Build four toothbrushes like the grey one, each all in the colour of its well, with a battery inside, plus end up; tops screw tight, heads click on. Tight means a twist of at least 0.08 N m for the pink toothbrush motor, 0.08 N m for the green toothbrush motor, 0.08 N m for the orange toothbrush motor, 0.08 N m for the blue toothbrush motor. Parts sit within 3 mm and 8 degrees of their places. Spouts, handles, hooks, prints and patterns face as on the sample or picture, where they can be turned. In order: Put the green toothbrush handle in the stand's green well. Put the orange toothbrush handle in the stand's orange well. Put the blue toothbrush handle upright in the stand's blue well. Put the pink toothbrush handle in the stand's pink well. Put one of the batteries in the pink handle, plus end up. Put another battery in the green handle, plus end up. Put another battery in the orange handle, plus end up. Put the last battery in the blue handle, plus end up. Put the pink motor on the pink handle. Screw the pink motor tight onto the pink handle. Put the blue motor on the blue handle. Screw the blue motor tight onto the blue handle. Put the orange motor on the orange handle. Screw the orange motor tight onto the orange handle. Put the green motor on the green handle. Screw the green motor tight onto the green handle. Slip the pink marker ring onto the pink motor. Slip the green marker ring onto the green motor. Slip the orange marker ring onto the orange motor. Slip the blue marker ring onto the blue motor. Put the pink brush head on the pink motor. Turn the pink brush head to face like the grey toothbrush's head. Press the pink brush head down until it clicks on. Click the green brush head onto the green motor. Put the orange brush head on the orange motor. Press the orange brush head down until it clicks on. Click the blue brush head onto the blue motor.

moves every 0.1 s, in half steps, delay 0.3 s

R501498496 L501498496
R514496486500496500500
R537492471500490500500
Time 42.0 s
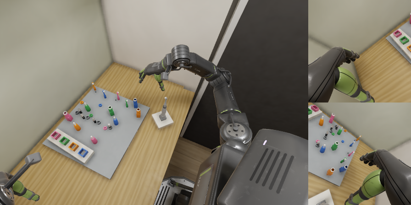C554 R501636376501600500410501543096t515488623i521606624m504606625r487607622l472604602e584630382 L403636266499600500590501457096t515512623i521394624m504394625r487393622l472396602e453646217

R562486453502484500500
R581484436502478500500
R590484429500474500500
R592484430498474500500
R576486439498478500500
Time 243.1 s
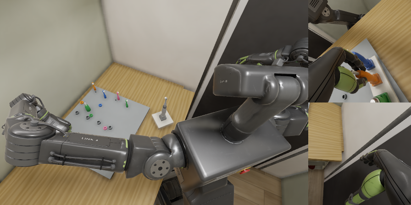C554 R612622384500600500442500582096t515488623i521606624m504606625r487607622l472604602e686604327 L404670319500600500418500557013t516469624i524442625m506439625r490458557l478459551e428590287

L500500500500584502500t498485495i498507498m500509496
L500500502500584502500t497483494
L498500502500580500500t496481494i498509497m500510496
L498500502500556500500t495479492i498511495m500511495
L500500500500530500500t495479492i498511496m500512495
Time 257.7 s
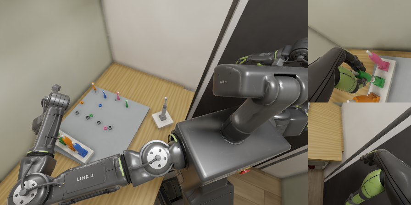C554 R612622383500600500442500582096t515488623i521606624m504606625r487607622l472604602e686604327 L390664328499600500595501532014t515470625i524442625m506439625r490457556l478458551e428616260

L500500502
hold
L502498502
hold
hold
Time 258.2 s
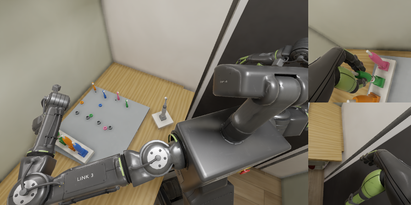C554 R612622383500600500442500582096t515488623i521606624m504606625r487607622l472604602e686604327 L390664328499600500595501531014t515470625i523442625m506439626r490457556l478458551e428616260

hold
L500502502498500500500
L500506502496500497500
L500508502496500497500
L502508502
L502508500
L500510500
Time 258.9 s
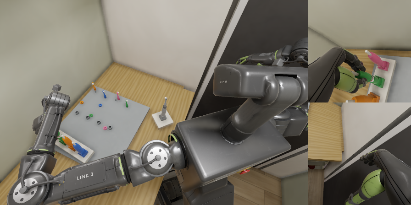C554 R612622383500600500442500582096t515488623i521606624m504606625r487607622l472604602e686604327 L390665328501600498595500531014t515470625i523442625m506439626r490457556l478458551e427616261

L500510500
L502510500
L502510500
L500510500
hold
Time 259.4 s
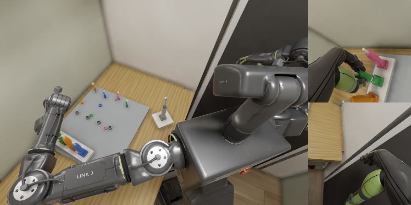C554 R612622383500600500442500582096t515488623i521606624m504606625r487607622l472604602e686604327 L390668328501600498595500532014t515470625i523442625m506439626r490457556l478458551e427616262

hold
Lt500486496m500509496
Lt499488496i500503499
hold
L502500500500510500500t500484495i499505498m500510495
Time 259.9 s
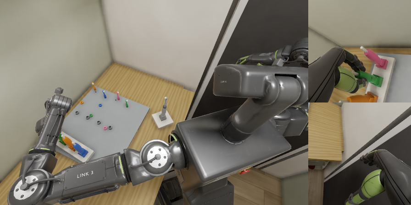C554 R612622383500600500442500582096t515488623i521606624m504606625r487607622l472604602e686604327 L390670328501600498595500531014t515470625i523442625m506439626r490457556l478458551e427616262

L502500500504536501500t500483495
L502500500506564499500i499505498e524528437
Re500500500 L504500501504588499500t500480494i499506498m499511495
L504500501500602500500t501478493i499507498m499513494e538536429
L504502501500604500500t501476491i498508497m499514493
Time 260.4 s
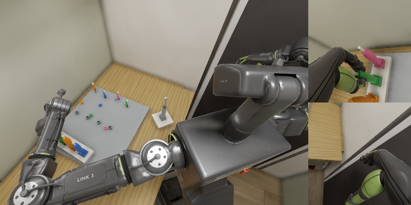C554 R612622384500600500442500582096t515488623i521606624m504606625r487607622l472604602e686604327 L390670328501600500600499507014t515470624i523443625m506439625r490457556l478458551e430618254

L504502501502600498500i498509497e528504454
L504500501502592498500e515474472
L502500500500584500500t501477492
L502500500500582500500
L502500498502582500500
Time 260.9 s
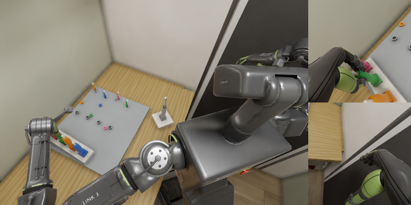C554 R612622383500600500442500582096t515488623i521606624m504606625r487607622l472604602e686604327 L391670328501600500567499426013t515469624i523443625m506439625r490457556l478458551e437621241

L502500498502582500500
L502502500500586498500
L502502500498594498500
L500502498500602500500
L500502498500608500500
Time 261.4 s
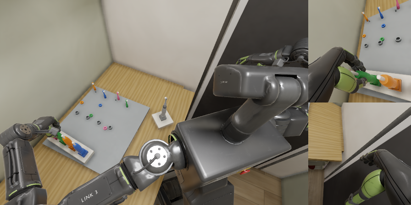C554 R612622383500600500442500582096t515488623i521606624m504606625r487607622l472604602e686604327 L391670328500600500497500400013t515469624i523443625m506439625r490457556l478458551e434619246

L500502498500610500500
L500502498498610500500
L500500498498600500500
L500500500498584500500e493490594
Re500502502 L502500498498558500500
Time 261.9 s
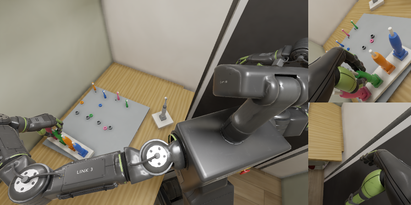C554 R612622383500600500442500582096t515488623i521606624m504606625r487607622l472604602e686604327 L391670327500600501416500446013t515469624i523443625m506439625r490457556l478458551e425614271

L502500498498526500500
Lt499480493i499507497m500513494
Lt500478492i499508497m500514493
Lt499484495i499505498m500511495l500500499
Lt500492498i499502500m499506498
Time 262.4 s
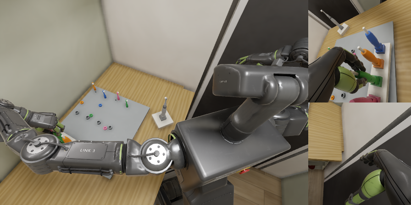C554 R612622383500600500442500582096t515488623i521606624m504606625r487607622l472604602e686604327 L391670327500600501401500487013t515469624i523443625m506439625r490457556l478458551e424613285

L502498500t500499500i499500500m499500500l500500501
Lt500502500i500498500m499498500l500500501
Lt500503500i500496500m500496500
L502498500500486500500t500506500i500490500m500493500r500501502l500500501e502494488
L502498500500460500500i500490500m501493500r500500504l501502505
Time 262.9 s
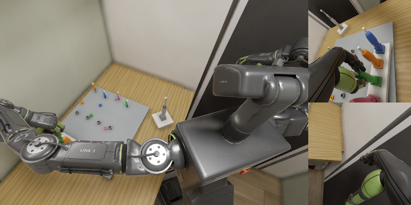C554 R612622383500600500442500582096t515488623i521606624m504606625r487607622l472604602e686604327 L391670327500600500401500486017t515471625i523442625m506438625r490457556l478458551e424613285

L502498500500432502500t501502500i500493500m500496500r500501505l501501504
L504498501500408502500m500499500r500503505l501503504
L504496503500394500500t500499500r500503504l501501504
L502496502502390500500r500502503l501501503
L501496504502392502500r500500502e541534393
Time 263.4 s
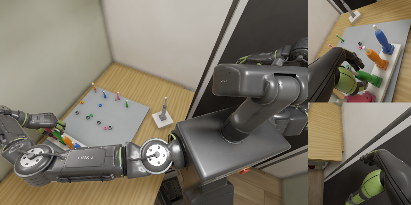C554 R612622384500600500442500582096t515488623i521606624m504606625r487607622l472604602e686604327 L391670327499600499417499444030t515476625i523431625m506431625r490459561l478460556e425614271

L501496504502394502500r500500502l500500501
L501496506502400500500l500500501
L501496504500410500500r500500502
L501496506500416500500
L499498504500418502500
